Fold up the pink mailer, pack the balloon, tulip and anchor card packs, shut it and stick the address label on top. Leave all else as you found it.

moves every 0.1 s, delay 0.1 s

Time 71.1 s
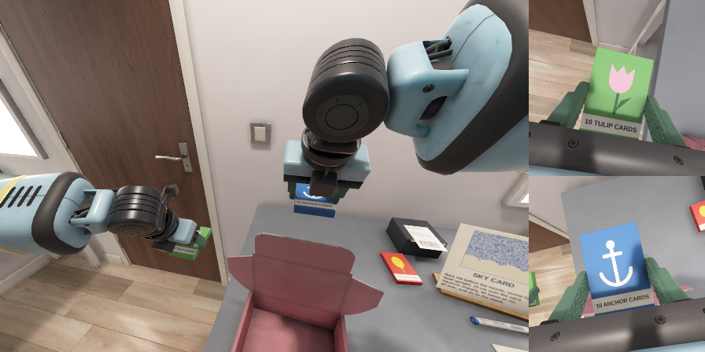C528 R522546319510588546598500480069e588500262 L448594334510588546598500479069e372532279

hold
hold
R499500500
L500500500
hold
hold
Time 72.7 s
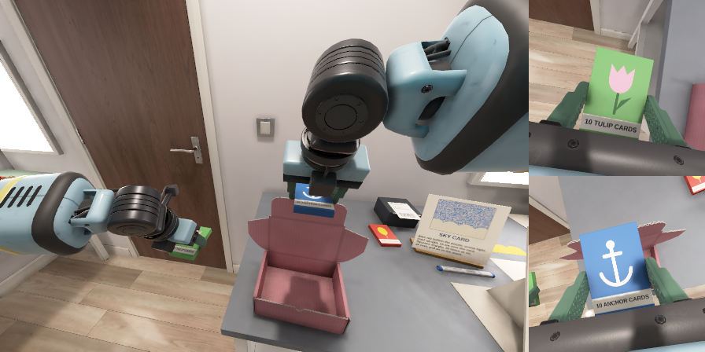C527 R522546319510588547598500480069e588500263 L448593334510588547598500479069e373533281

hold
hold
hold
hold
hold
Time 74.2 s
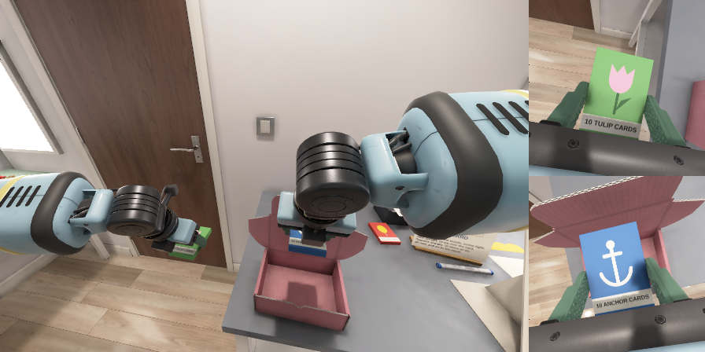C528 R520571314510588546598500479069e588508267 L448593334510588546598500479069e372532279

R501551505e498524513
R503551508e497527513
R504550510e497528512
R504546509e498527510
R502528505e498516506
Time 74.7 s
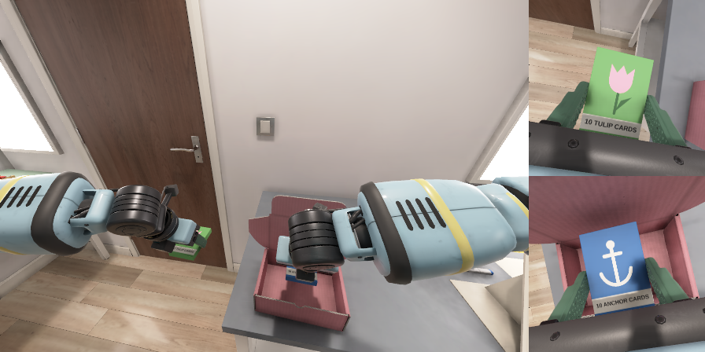C528 R522600319510588546598500479069e586523274 L448593334510588546598500479069e372532279

R501508502
hold
hold
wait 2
R500500501
R501500501
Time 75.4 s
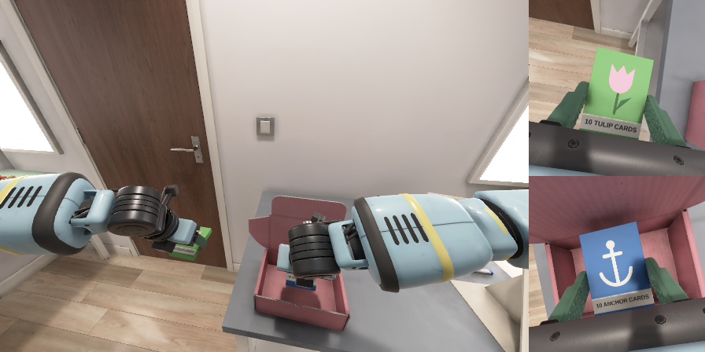C528 R522601319510588546598500479069e586524274 L448594334510588546598500479069e372532279

hold
hold
R500499500
hold
R500509500
R500528500
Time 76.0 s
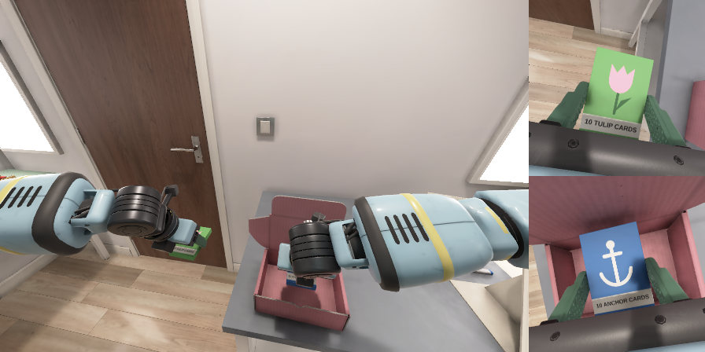C527 R522603320510588546598500479069e586525275 L448594334510588546598500479069e372532279

R500541500
R500544499e494526507
R499537499e492521506
R499525499e494516504
R500513500500500500519e499508501
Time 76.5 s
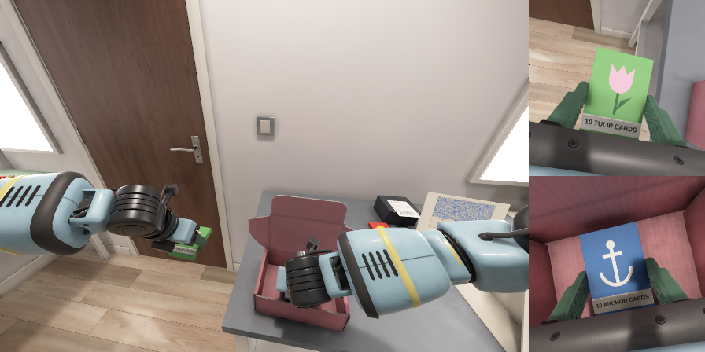C528 R522622319510588546598500479069e583537278 L448593334510588546598500479069e372532279

R501505500
hold
hold
hold
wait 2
R500475500 L524502491
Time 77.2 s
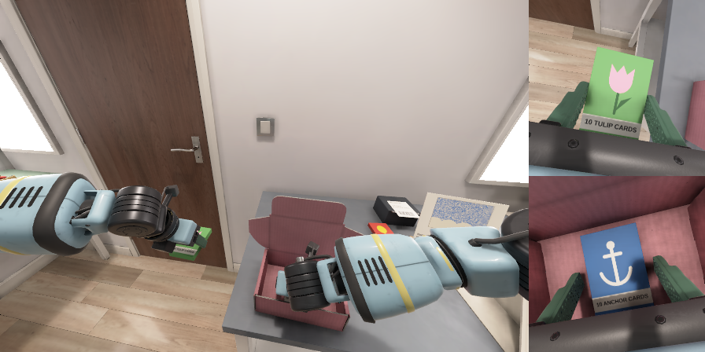C528 R522624320510588546598500479088e583539278 L448594334510588546598500479069e372532280

R501450500e508468493 L548504483
R510444499e514463488 L558505479
R521453496e525470483 L557505481
R537471494501500500500e536480478 L557505483e555493532
R553491491502501500516e546492473 L557506484e558494527
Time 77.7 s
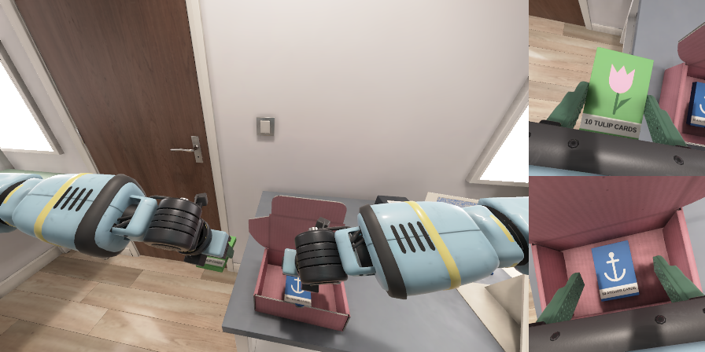C528 R528600318510588547598500480088e594523270 L474596325509588546598501479069e397528297

R560500491502501499500e549498468 L558505486e560496524
R561502491502500499500e548502464 L559504489e561500519
R561500494502500499500e546503460 L559502493500500499500e560503513
R561501496502501499500e542506458 L558503496e558504509
R561501499502501499500e536507458 L556507499e556508505
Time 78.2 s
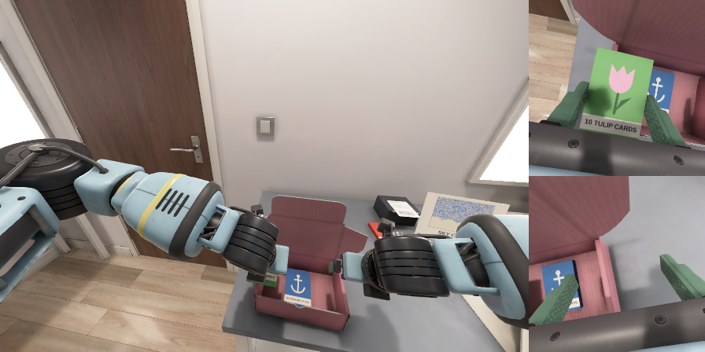C528 R561600314511586550598500479104e620524250 L506598319510588546598500479069e430528306

R560501504502501499500e533516459 L549510501e549510501
R559501513502501499500e526519465 L529507501
R556501522 L509502500
R548501533502501499500
R540501543 L499499501
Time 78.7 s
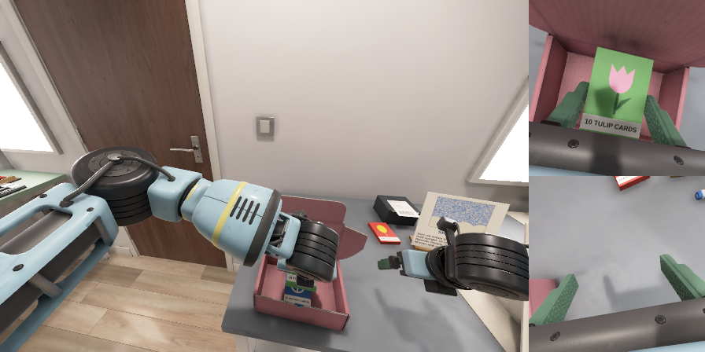C527 R595600324512584553597500477104e631531235 L523601319510588546598500479069e444531306

R532503551501500499500e488501523
R526505555501500499500e482503532 L500500501
R519513553e478510537
R514520547e476515536
R507514529e484511522
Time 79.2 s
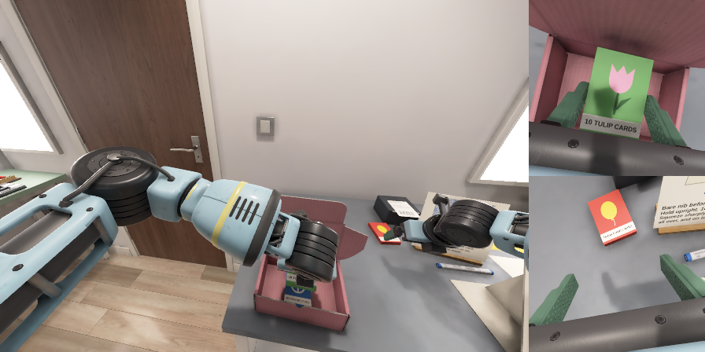C528 R608604348513583554597500477104e622535250 L523601318510588546598500479069e444530306

R501504510
hold
hold
hold
hold
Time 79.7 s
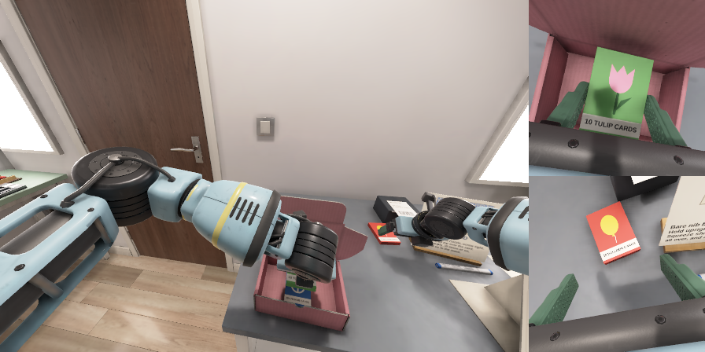C527 R609607354513583554597500477104e621537253 L523602319510588546598500479069e444531307

R499501501 L500500501
L501500502
hold
hold
hold
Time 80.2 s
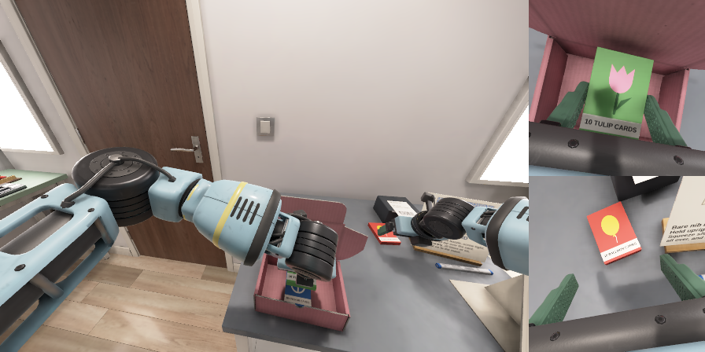C528 R609607354513583554597500477104e620537253 L523602320510588546598500479069e444531306

R499510510500501500500 L500514499
R499521520 L500529499
R501528523 L500536500
R504527520 L500534501e506518501
R505527517 L500527500
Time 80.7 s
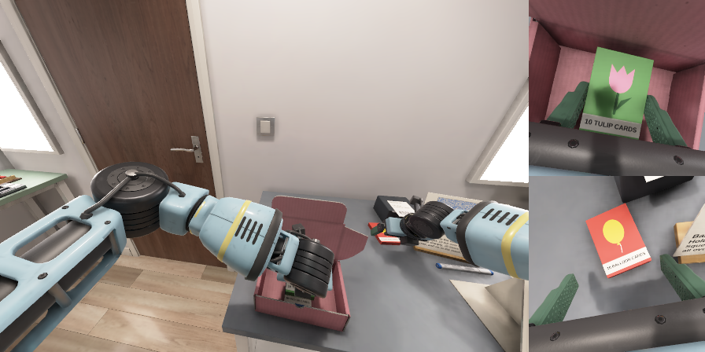C528 R609618363513583554597500476104e613545261 L523615319510588546598500479069e446539307

R505525515 L500517499
R502515509 L499509499
hold
R500501500
R501500500500501500497 L501499500500500500519
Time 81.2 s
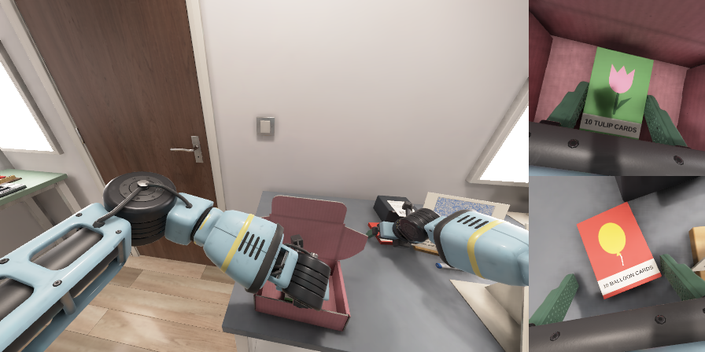C528 R610624367513583555597500476104e608552265 L523620319510588546598500479069e447542307

hold
R500500500500500499497
hold
R500500500500500500497
hold
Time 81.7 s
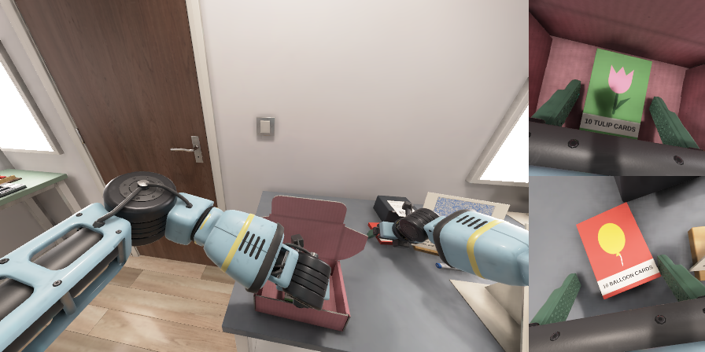C528 R610624367513583555597500476095e608552265 L523620319510588546598500479088e447542307

R500501500500500500497
hold
R500500500500500500497
hold
R500500500500500500497
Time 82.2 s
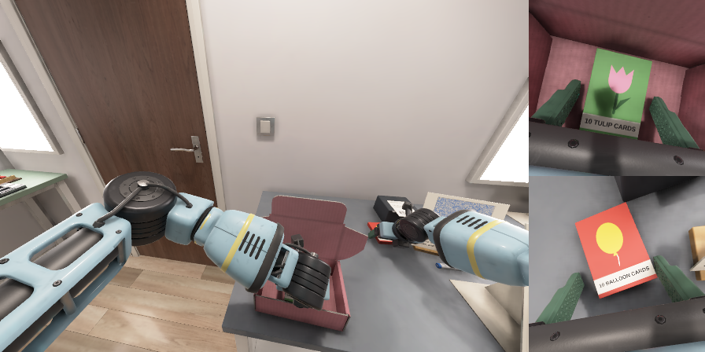C528 R610624367513583555597500476089e608552265 L523620319510588546598500479088e447542307

hold
R500500500500500500497
hold
R500500500500500500497
hold
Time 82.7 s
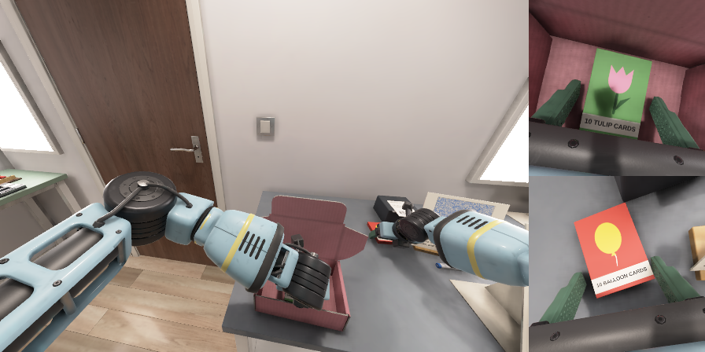C528 R610624367513583555597500476080e608552265 L523620319510588546598500479088e447542307

R500500500500500500497
hold
R500500500500500500497
hold
R500500500500500500497
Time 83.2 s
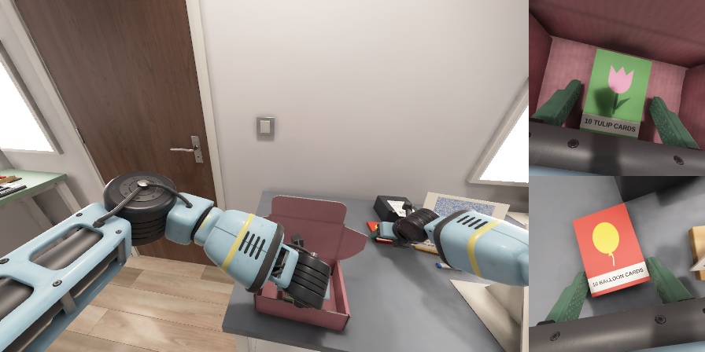C528 R610624367513583555597500476074e608552265 L523620319510588546598500479088e447542307

hold
R500500500500500500497
hold
R500500500500500500497
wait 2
R494487487499500500500 L500482500
R487477472e523469483 L498464501500501500500
R481488459499500500497e525471477 L492453501500505500500
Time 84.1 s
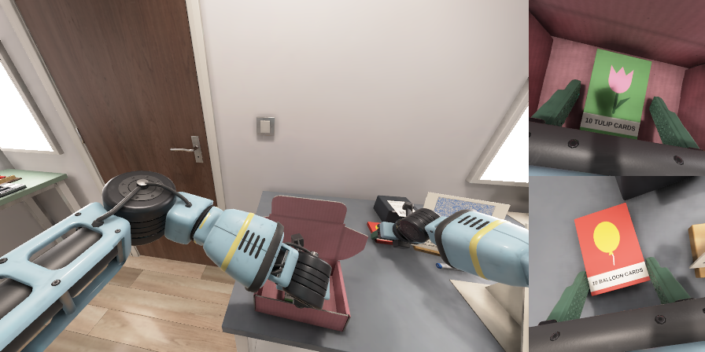C528 R609621363513583554597500476071e613545260 L523615319510588546598500479088e445538307

R476509449497499501497e523486477 L484454501501510499500
R474517445496499501500e523498475 L474464504502518498500
R474515445497500501500e523506473 L465476505502525497497
R473510445497500501497 L461481506502527497500
R473502444496499501497 L461482507503527497497
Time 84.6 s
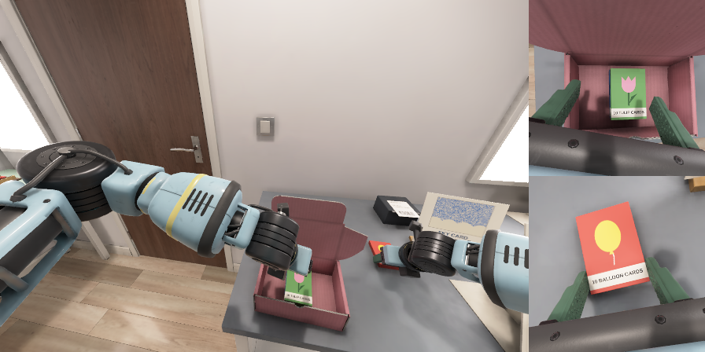C528 R596625335513586550597500476070e625543247 L510595321528586543586497449085e416528304

R473494444496499501500e515495477 L461484508503528497500e433500477
R474484448496499501500e512490480 L462485508502528497497e439495472
R475474458497499501497e508487484 L465485509502525497500e453497473
R477470466497500501500e506485488 L470485511502523498497
R477468474498500501500 L474486514503522498500
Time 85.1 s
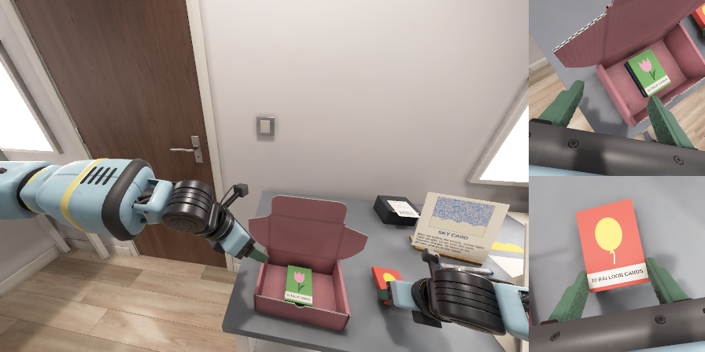C527 R582617308510589545598500478069e631538237 L490586326551582527551496414077e386528291

R474468480498500501500 L478485518503522498497
R470466484 L481483521502522498500e489520496
R460469492499499500500 L485483526502524498497e501526505
R449473501 L487482533503526497500e511521512
R442482510501499500500 L488477541502520497497
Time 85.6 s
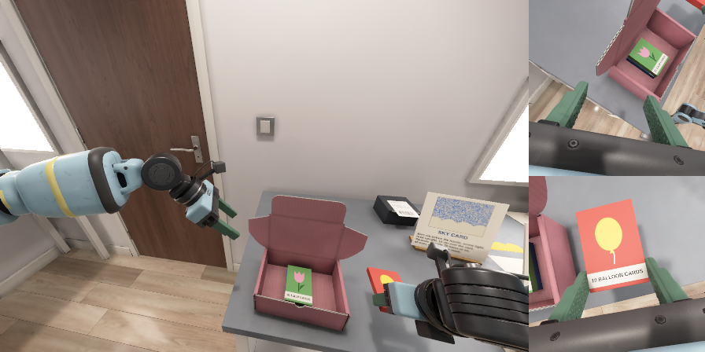C527 R564600299510590543598500479069e624529246 L479577338562578505511498401071e383538291

R440491516504499500500e454489549 L487474546501510499500
R441497521507499499500e447495548 L492480532501503500497
R442503523508500499500e446500543 L497492512
R444510524507500499500 L499500502501500500497
R449513523505500499500
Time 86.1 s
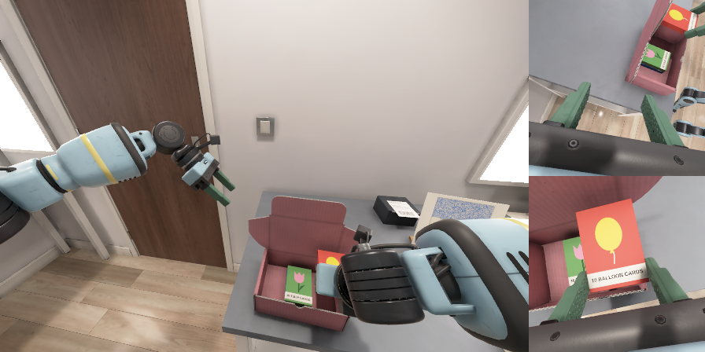C528 R532598309511585552598500479069e595527271 L475568353564576497496499400062e390537295

R466511515 L500500501500499500497
R488505506
R500500501501499501500 L501499499500500501497
L501499499
L500500500500500500497
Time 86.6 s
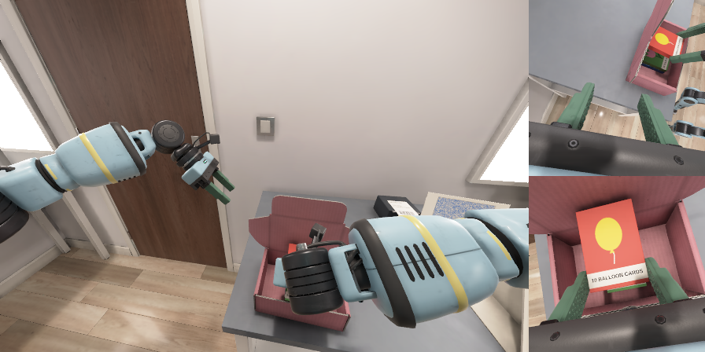C527 R521601314511583555598500479069e587530275 L475567353564577497496500400056e391537296

hold
L500501500500500500497
hold
L500501500500500500497
L500501500
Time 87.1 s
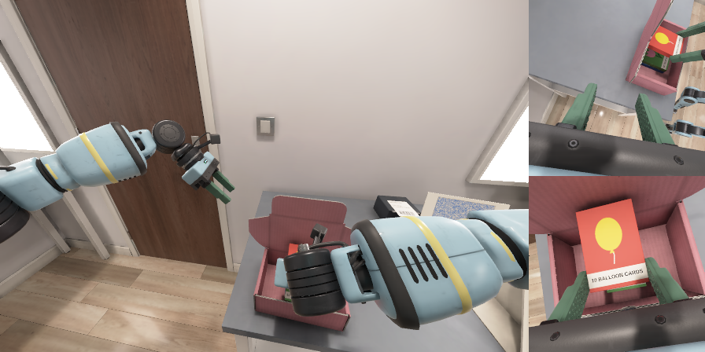C528 R521601314511583555598500480069e587530275 L475568353564577497496500400047e391537296

L500500500500500500497
hold
L500500500500500500497
hold
R500505500 L500500500500500500497
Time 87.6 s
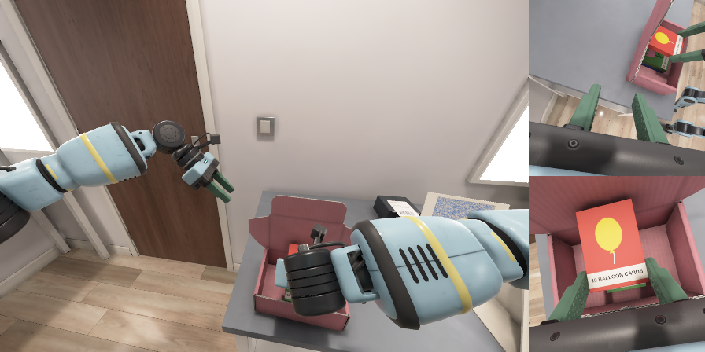C528 R521601314511583555598500480069e587530275 L475568353564577497496500400041e391537296

R500524500e494512504
R500540499e492522506 L500500500
R500534499e496520504
R501520500500500500519e497512502
R500509500
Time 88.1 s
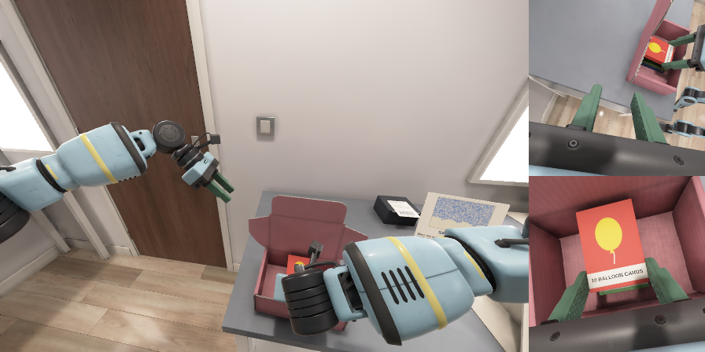C528 R521615314511583555598500479069e585539277 L475568353564577497496500400038e391537296

L500501500500500500497
R500499500
L500500500
hold
hold
